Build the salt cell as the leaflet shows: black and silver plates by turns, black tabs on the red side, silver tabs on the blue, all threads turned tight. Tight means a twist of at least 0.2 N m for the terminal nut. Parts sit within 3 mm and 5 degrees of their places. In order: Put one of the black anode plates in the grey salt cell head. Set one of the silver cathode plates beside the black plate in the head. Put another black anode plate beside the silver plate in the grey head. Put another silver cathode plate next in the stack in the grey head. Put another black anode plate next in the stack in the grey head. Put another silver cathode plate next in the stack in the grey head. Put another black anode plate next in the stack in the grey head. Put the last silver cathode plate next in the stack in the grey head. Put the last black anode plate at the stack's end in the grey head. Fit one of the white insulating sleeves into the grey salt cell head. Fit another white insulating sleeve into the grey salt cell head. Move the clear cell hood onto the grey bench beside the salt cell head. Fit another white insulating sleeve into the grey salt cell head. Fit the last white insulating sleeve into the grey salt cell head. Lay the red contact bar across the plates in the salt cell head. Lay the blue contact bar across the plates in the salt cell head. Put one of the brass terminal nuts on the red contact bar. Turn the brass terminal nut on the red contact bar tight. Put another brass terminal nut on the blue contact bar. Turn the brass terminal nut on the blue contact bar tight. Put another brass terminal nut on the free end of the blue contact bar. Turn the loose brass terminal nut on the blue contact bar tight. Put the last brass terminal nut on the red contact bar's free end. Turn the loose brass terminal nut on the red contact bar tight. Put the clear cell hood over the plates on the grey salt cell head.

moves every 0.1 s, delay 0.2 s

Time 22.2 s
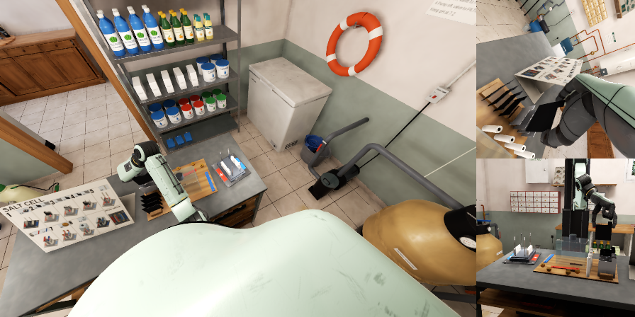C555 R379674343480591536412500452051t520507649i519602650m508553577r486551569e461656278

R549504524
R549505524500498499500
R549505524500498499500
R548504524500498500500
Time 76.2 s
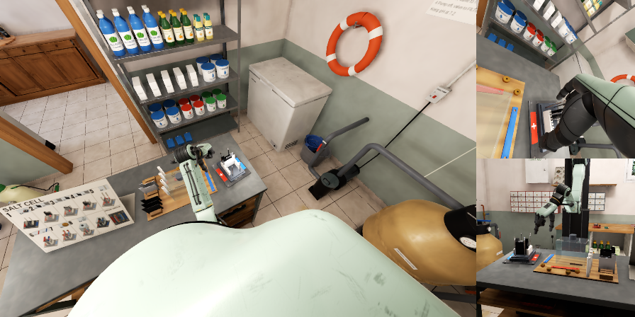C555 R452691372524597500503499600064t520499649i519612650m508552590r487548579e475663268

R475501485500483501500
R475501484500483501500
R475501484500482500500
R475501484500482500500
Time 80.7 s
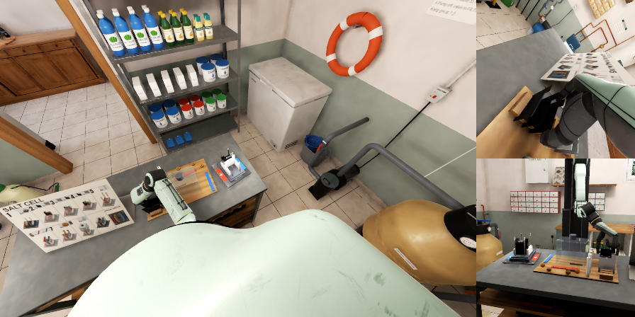C555 R373717327488596525410500457052t519507649i519606650m508552590r487548580e463662266

Rt500501500i501500500
Rt501504500i501496500m500500498r500500498
Rm500499496r500500496
Ri500495500
Rt500505500m500500496r500500496
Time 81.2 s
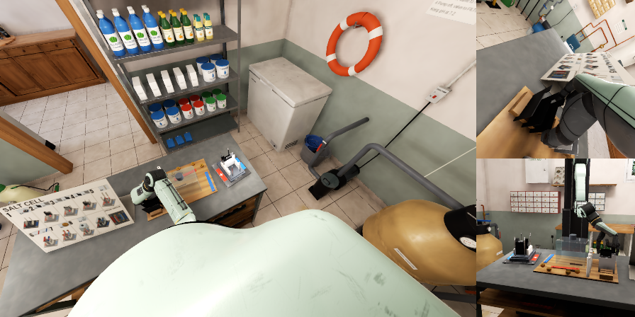C555 R373717327488596525410500457050t520509649i520605650m508552588r487548578e463662266

Rm500500496
Rr500501497
R500499500t500507500i500494500m500501497
R500495500t500510500i500490500m500501497r500501497
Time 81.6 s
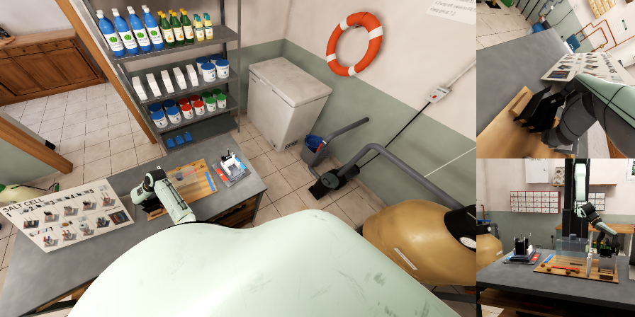C555 R373717327488596525410500457050t520509649i520604650m508552584r487548574e463662266

R500490500m500500496r500501497
R500485499501500501500t501511500i501489500m500500496r500501497
R500481499r500501497
R501477500501500501500m500501498
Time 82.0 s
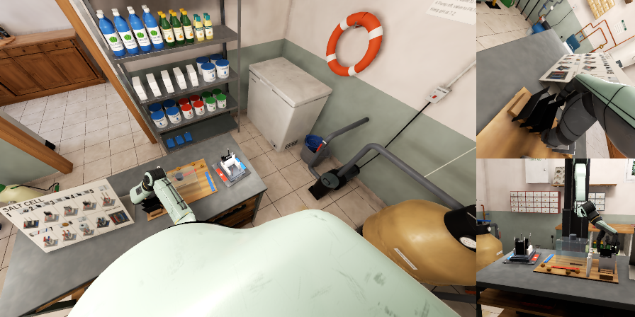C555 R373713326487596526410500457050t520510649i519604650m508552579r487550570e463662265

R501472500501499502500
R500468500501499502500t500511500m500501498r500501499
R500463500501499502500
R500458500502499502500
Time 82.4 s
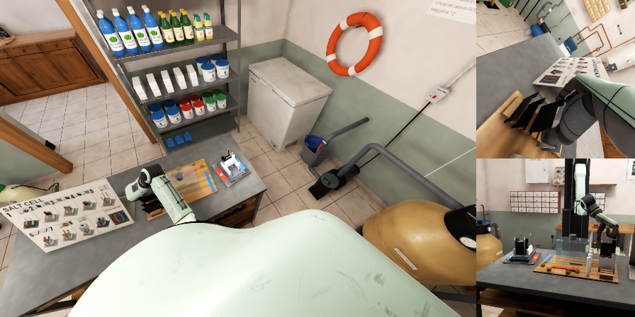C555 R374703326485595527410498456050t520510649i520604650m508553577r487551568e463662265

R501455500502498502500
R503452501502498502500
R508451504502498502500
R518457508503499502500
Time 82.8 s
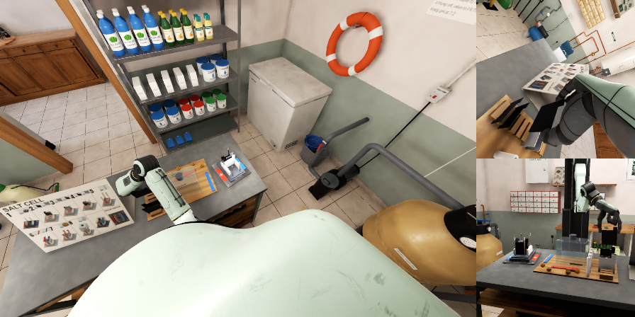C555 R374683327481594530411496454050t520510649i520604650m508554576r487552568e462661267

R528464513503499503500
R538478517503498502500
R545491521504498501500
R547501522504499501500
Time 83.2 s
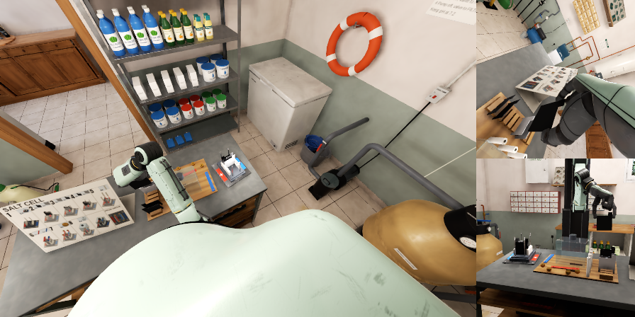C555 R385665332476591535413495451050t520510649i520604650m508554576r487552568e464660272

R547506522503499500500
R546508522503498500500
R546508522504499500500
R546508522504499499500
